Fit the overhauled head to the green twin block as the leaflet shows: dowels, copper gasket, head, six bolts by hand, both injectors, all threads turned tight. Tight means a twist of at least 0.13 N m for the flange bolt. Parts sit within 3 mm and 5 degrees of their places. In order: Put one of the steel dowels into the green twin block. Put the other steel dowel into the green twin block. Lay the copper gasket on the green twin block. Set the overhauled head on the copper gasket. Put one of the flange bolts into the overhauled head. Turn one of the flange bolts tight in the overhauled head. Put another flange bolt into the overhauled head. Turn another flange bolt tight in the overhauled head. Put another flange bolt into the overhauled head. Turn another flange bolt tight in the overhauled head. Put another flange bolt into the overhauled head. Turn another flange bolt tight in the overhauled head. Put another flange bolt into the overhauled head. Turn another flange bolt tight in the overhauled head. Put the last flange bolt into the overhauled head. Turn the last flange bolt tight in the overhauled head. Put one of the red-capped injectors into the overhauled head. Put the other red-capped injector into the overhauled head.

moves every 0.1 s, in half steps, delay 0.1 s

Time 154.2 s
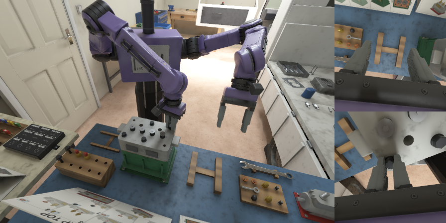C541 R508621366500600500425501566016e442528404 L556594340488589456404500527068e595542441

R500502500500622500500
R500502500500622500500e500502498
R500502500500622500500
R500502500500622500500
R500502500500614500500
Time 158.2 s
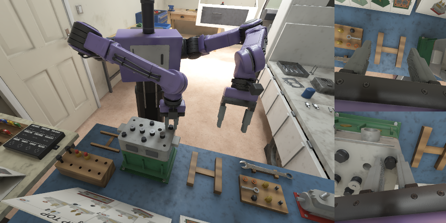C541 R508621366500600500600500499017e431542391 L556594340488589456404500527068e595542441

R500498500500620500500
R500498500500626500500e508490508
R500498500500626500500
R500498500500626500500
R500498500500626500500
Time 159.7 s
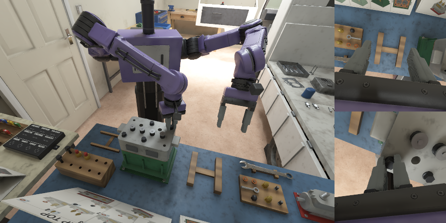C541 R508621366500600500401500487016e435535396 L556594340488589456404500527068e595542441

R500498500500626500500
R500498500500626500500
R500496500500626500500
R500496500500626500500
R500496500500626500500e519482523
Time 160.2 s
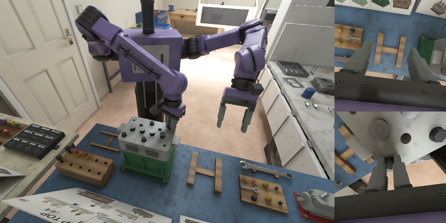C541 R508621366501600500436500577016e438532400 L556594340488589456404500527068e595542441

R500496500500626500500
R500496500500628500500
R500496500500626500500
R500496500500618500500e523482525
R500496500500582500500
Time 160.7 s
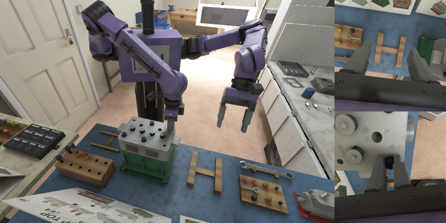C541 R508621366501600500521500598016e442529404 L556594340488589456404500527068e595542441

R500496500500532500510
R500496500500466500500
R498498500500414502500
R498502502500384502500
R498500500500374500500
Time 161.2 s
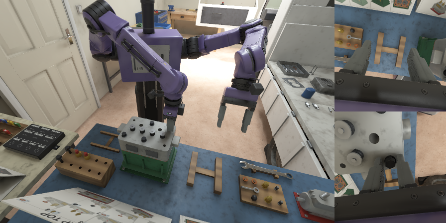C541 R508621366500600500503500600026e442529403 L556594340488589456404500527068e595542441

R500500500500374500500e481514481
R500500500500374500500
R500500502500374500500
R500500502500374500500
R500500500500374500500
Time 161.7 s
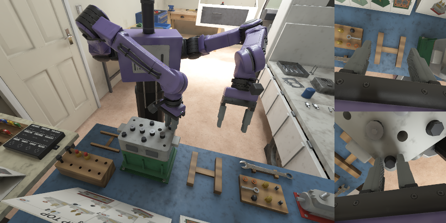C541 R508621366500600500417500556026e437533398 L556594340488589456404500527068e595542441

R500500500500374500500e491514488
R500500500500374500500
R498500500500374500500
R500500500500374500500
R500500500500374500500e492510492
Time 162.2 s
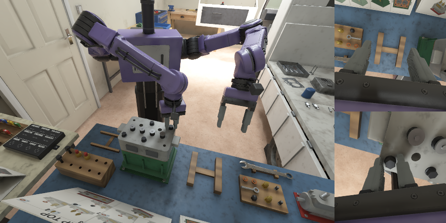C541 R507621366500600500408500460026e435536395 L556594340488589456404500527068e595542441

R500500502500374500500
R500500500500374500500
R500500500500374500500
R500500500500374500500
R498500500500374500500e494508494
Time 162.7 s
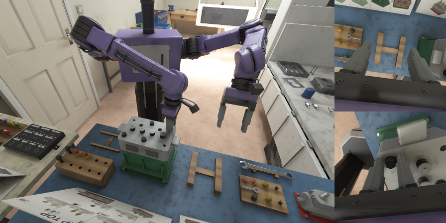C541 R508621366500600500485500401026e433539393 L556594340488589456404500527068e595542441

R500500500500374500500
R500500500502374500500
R500498500500374500500
R500498500500374500500
R500500500500374500500e498504498
